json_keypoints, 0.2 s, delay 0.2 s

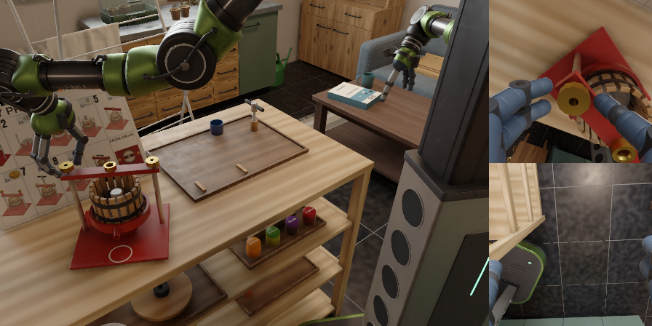R 595 -223 153, 5 2 -100, 52 -85 1, 126, tips 0 -75 146, 12 74 147, -12 74 147. L 212 764 215, -6 4 -100, 71 -70 -7, 39, tips 0 31 145, 12 -25 146, -12 -26 147. Base. Camera -570 470 718, 82 -12 -56, -15 -99 0
{"right": {"points": [588.9, -225.6, 272.9, 556.8, -160.5, 152.6, 632.7, -285.4, 153.5], "thumb": [0.0, -74.8, 145.6], "index": [11.5, 73.6, 146.7], "middle": [-11.5, 73.6, 146.7]}, "left": {"points": [219.3, 759.8, 334.8, 233.1, 743.9, 213.1, 191.4, 784.8, 217.1], "thumb": [0.0, 30.5, 145.5], "index": [11.5, -24.7, 146.3], "middle": [-11.5, -25.5, 146.8]}, "base": [0.0, 0.0, 0.000]}

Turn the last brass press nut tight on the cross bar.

{"right": {"points": [588.8, -226.1, 272.8, 556.9, -160.9, 152.5, 632.7, -285.7, 153.4]}, "left": {"points": [204.5, 766.3, 339.4, 235.1, 753.1, 215.8, 152.7, 787.3, 224.2], "thumb": [0.0, 43.9, 145.3], "index": [11.5, -42.9, 147.0], "middle": [-11.5, -43.3, 146.8]}, "base": [0.0, 0.2, 0.000]}
